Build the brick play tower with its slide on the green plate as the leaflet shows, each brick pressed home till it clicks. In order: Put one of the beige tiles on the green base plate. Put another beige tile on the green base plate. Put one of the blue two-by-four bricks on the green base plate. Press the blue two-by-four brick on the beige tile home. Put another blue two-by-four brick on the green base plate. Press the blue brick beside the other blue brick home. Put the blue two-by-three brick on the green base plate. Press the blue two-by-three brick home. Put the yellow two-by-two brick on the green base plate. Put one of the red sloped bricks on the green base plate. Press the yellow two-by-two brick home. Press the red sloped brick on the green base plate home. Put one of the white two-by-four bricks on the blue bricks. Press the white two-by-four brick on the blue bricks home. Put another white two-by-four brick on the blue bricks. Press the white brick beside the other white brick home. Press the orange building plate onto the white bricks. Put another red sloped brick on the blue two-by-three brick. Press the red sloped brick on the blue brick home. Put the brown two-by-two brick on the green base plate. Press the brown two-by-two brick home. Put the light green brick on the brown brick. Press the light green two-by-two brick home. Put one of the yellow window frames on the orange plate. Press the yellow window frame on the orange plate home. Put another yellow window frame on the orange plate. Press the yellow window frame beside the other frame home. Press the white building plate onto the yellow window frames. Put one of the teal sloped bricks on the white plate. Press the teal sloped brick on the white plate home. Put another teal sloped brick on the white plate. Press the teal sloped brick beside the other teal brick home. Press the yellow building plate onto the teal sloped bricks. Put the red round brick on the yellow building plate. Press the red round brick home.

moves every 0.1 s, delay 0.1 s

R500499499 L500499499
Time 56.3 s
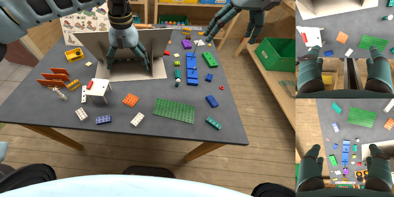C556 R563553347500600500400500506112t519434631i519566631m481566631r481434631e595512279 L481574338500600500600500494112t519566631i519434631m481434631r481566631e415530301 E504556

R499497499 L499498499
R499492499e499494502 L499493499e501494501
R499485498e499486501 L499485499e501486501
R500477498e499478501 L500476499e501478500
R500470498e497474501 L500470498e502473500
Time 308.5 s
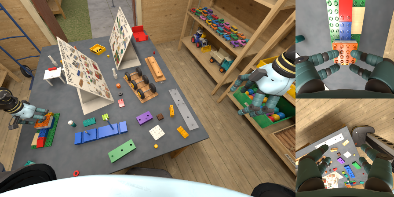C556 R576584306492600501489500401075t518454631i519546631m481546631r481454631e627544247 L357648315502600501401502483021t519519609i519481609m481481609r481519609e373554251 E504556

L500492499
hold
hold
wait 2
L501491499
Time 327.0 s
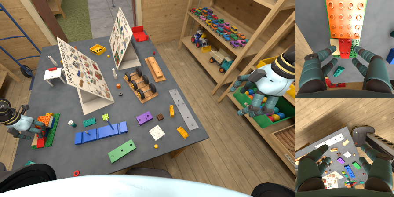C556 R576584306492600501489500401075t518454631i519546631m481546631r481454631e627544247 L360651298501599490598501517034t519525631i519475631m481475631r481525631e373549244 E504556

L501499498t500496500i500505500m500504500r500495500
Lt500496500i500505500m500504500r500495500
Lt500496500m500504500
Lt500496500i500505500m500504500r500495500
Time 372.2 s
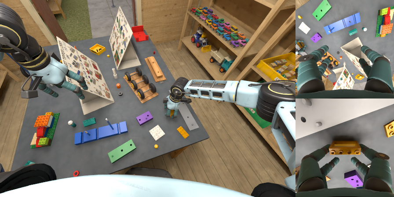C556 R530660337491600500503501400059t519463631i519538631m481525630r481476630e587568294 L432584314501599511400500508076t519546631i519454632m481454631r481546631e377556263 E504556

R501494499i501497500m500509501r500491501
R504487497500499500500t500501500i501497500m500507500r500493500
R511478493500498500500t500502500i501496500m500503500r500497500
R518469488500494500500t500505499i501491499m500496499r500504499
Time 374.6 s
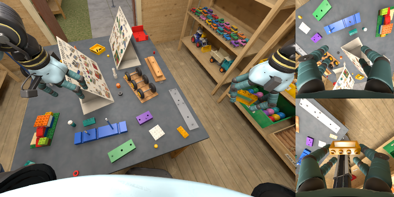C556 R577583307494600493585501448060t519463631i519539631m481532631r481470631e625543251 L432583315501599511400500508076t519546631i519454632m481454631r481546631e377557264 E504556

Rt500503500i501494499m500501500r500499500
Rt500507499i501489499m500494499r500506499
Rt500511499i501482498m500487498r500513498 B498502499
Rt500513498i501481497m500486497r500514497 B493505497
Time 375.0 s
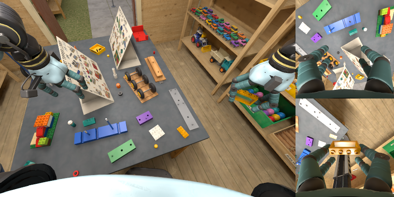C556 R577583307495600493585501448059t519463631i519538631m481532631r481469631e625543251 L432583315501599511400500508076t519546631i519454632m481454631r481546631e376556263 E504556

Rt500510499i502485498m500494499r500506499 B488509494
Rt500507500i502489499m500503501r500497501 B484513492
Rt500504500i502492500m500509502r500491502 B480517489
Rt500503500i502495500m500510502r500490502 B475521487
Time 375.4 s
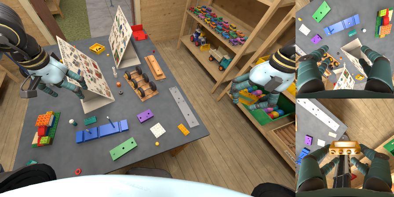C556 R577583306495600493585501448059t519463631i519538631m481525630r481477630e624543248 L432583314501599511400500508076t519546631i519454632m481454631r481546631e375556262 E504556

Rt500502500i502496500m500508501r500492501 B471525485
Ri502497500m500506500r500494500 B467528484
Ri502497500m500504500r500496500 B464531481
Rt500505500i502492500m500498500r500502500 B460533479
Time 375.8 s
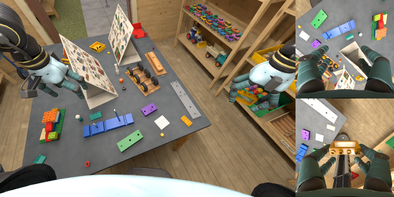C556 R577583306495600492585501448060t519462631i519539631m481534631r481467631e623543247 L432583314501599511400500508076t519546631i519454632m481454631r481546631e375556262 E504556

Rt500509499i502486499m500491499r500509499 B457536478
Rt500513498i502480497m500485498r500515497 B454539477
Rt500511498i502482497m500489498r500511498 B451542475
Rt500508499i502487498m500498499r500502499 B449543473
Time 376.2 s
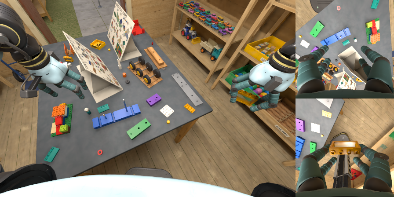C556 R577583307494600493585501448058t519464631i519538631m481525630r481476629e623543247 L432583314501599511400500508076t519546631i519454632m481454631r481546631e374556262 E504556

Rt500505500i502490499m500506501r500494501 L498500499 B448545472
Rt500503500i502493500m500510502r500490502 B446546472
Rt500502500i502495500m500509502r500490502 B445547472
Rt500502500i502496500m500508501r500492501 B444548471
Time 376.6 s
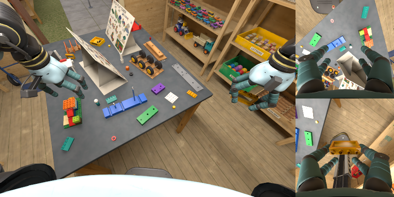C556 R577583307495600493585501448059t519463631i519539631m481529631r481472630e623543247 L432583315501599511400500508076t519546631i519454632m481454631r481546631e374557262 E504556

Rt500501500i502497499m500506500r500494500 B444549470
Rt500503500i502494500m500501500r500499500 B443548471
Rt500507499i502489499m500495499r500506499 B444548471
Rt500511499i502483498m500487498r500513498 B445547471
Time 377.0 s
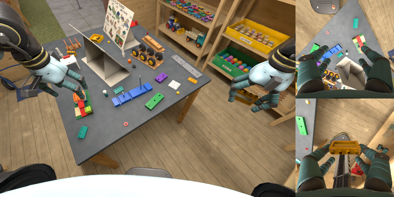C556 R577583307495600493585501448060t519462631i519539631m481535631r481466631e623543247 L432583315501599511400500508076t519546631i519454632m481454631r481546631e374557262 E504556

Rt500513498i502480497m500485497r500515497 B446547472
R500500500t500510499i502483498m500492499r500507499 B447545473
Rt500511499i502484498m500498500 B449544473
Rt500508499i502488498m500505501r500496501 B451541474
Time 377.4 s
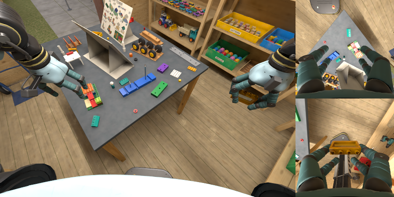C556 R577583307495600493585501448058t519464631i519538631m481522629r481479629e623543247 L432583315501599511400500508076t519546631i519454632m481454631r481546631e375557263 E504556

Rt500507499i502490499m500507501r500494501 B454539476
Rt500505500i502491499m500507501r500493501 B456537478
Ri502492500m500506501r500493501 B460534479
Rt500504500i502493500m500505501 B463531481
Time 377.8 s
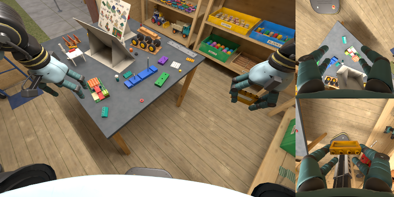C556 R577583307495600493585501448059t519463631i519539631m481529630r481473630e624543249 L432583315501599511400500508076t519546631i519454632m481454631r481546631e375557263 E504556

Rt500504500i501494500r500496501 B467528483
Ri501494500m500503500r500497501 B470525485
Ri501494500 B475521487
Ri501492500m500501500r500500499 B479517489
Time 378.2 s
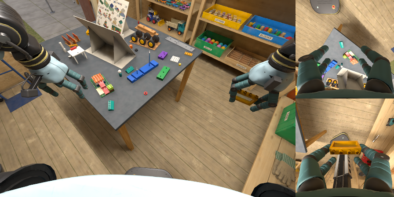C556 R577583307495600493585501448060t519463631i519539631m481533631r481469631e625543250 L432583315501599511400500508076t519546631i519454632m481454631r481546631e376557264 E504556

Rt500506499i501489499m500497499r500503499 B484513492
Rt500507500i501488499m500495500r500505500 B488510494
Ri501488499r500504500 B493506496
Ri501489499m500498500r500502500
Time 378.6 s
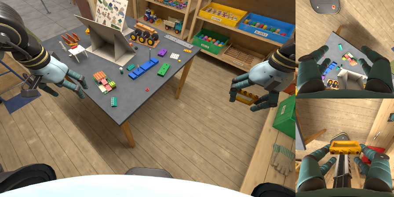C556 R577583307495600493585501448059t519464631i519539631m481530631r481471630e625543251 L432583315501599511400500508076t519546631i519454632m481454631r481546631e377557264 E504556

Rt500505499i501491499m500501500r500499500
Ri501492499m500503500r500497500
Rt500504499i501493499m500504500r500496500
Rt500504500i501494500
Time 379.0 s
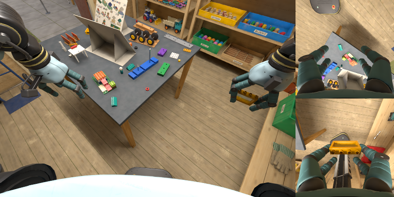C556 R577583307495600492585501448059t519464631i519539631m481531631r481471630e625543251 L432583315501599511400500508076t519546631i519454632m481454631r481546631e376557263 E504556

Rt500503500i501494500m500503500r500497500
Ri501494500
Rt500505500i501490499m500498500r500501500
Rt500508500i501487499m500494500r500505500
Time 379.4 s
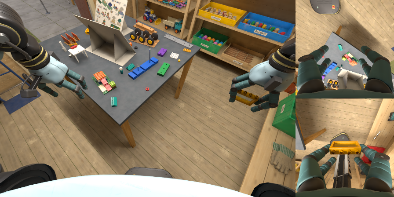C556 R577583307495600493585501448060t519463631i519539631m481533631r481468630e625543251 L432583315501599511400500508076t519546631i519454632m481454631r481546631e377557264 E504556

Rt500509499i501485498m500493499r500507499
Ri501487499
Rt500507499i501489499m500499500r500501500
Rt500505500i501491500m500503501r500497501
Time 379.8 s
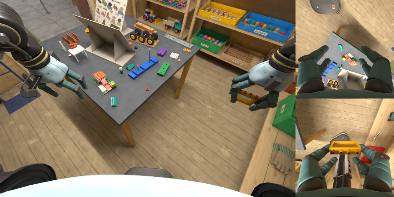C556 R577583307495600493585501448058t519464631i519539631m481527630r481474630e625543251 L432583315501599511400500508076t519546631i519454632m481454631r481546631e377557264 E504556

Rt500504500i501492500m500505501r500496501
Ri501493500r500496501 B500503498
Ri501493499m500504500r500496500 B501508494
Rt500504500i501494500 B502514489
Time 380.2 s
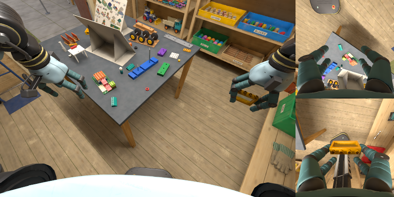C556 R577583307494600493585501448059t519463631i519539631m481532631r481470631e624543251 L432583315500599511400500508076t519546631i519454632m481454631r481546631e376557264 E504556

Ri501494500 B502520485
Ri501492500m500499500r500501500 B502525481
Rt500507499i501487499m500495500r500505500 B503530477
Rt500508498i501486498m500494499r500506499 B504535473
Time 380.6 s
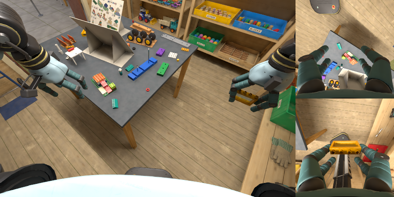C556 R577583307495600493585501448059t519463631i519539631m481532631r481470631e625543251 L432583315501599511400500508076t519546631i519454632m481454631r481546631e376557264 E504556

Ri501487498 B505540470
Rt500506500i501489499m500499500r500501500 B506544466
Rt500505500i501491499m500502500r500498500 B507548463
Ri501492500m500504501r500496501 B507552460
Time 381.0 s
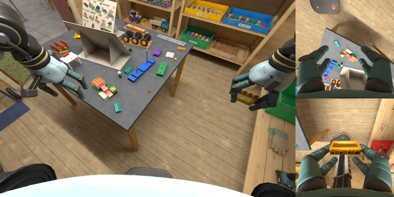C556 R577583307494600493585501448059t519463631i519539631m481529630r481473630e625543251 L432583315501599511400500508076t519546631i519454632m481454631r481546631e376557264 E504556

Rt500504500i501493500m500504501r500496501 B507556457
Ri501494500m500504501r500496501 B508559454
Ri501494500m500503500 B509562452
Ri501494500 B509564451
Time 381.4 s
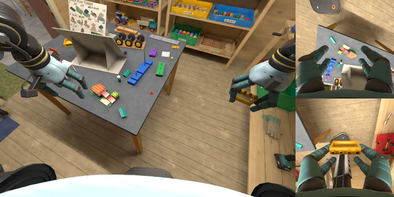C556 R577583307495600493585501448060t519463631i519539631m481533631r481469631e625543251 L432583315501599511400500508076t519546631i519454632m481454631r481546631e376557264 E504556

Rt500505500i501492500m500499500r500501500 B509566449
Rt500507499i501488499m500496499r500504499 B509568447
Ri501487499m500494499r500505499 B510569446
Rt500507499i501488499m500496499 B510570446
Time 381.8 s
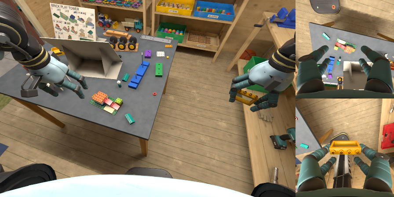C556 R577583307495600493585501448059t519464631i519539631m481530630r481471631e625543251 L432583315501599511400500508076t519546631i519454632m481454631r481546631e377557264 E504556

Rt500506500i501490499m500499500r500501500 B510571446
Rt500505499i501491499m500502500r500498500 B510571446
Rt500504500i501493500m500504501r500497501 B510570446
Ri501493500r500496501 B510569447
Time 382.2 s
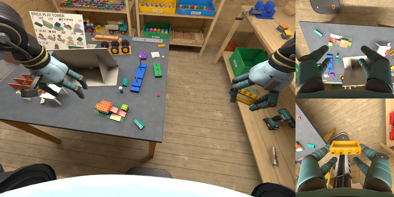C556 R577583307495600493585501448059t519464631i519539631m481530630r481471631e626543251 L432583315501599511400500508076t519546631i519454632m481454631r481546631e377557264 E504556

Rt500504500i501494499m500503500 B510567448
Rt500503500i501494499m500503500r500497500 B510565449
Rt500504500i501494500m500501500r500499500 B509563451
Ri501492499m500499500r500501499 B508561453
